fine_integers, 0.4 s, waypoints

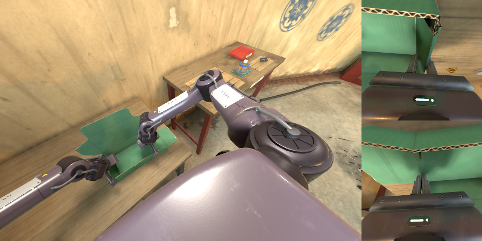R 503 -97 41, 41 0 -91, 1 100 0, 3. L 518 131 49, 51 0 -86, 1 100 0, 21. Base. Head -38 53. Camera 113 -46 706, 48 -37 -80, -61 -79 0
50307,-9726,4124,92,27171,-17,273,51828,13051,4949,90,26119,20,2103,0,0,0,-6550,9205

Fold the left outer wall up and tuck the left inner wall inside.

50338,-9668,4040,67,27188,0,528,51738,13698,3352,136,26230,-59,751,-4,1,-4,-6550,9206
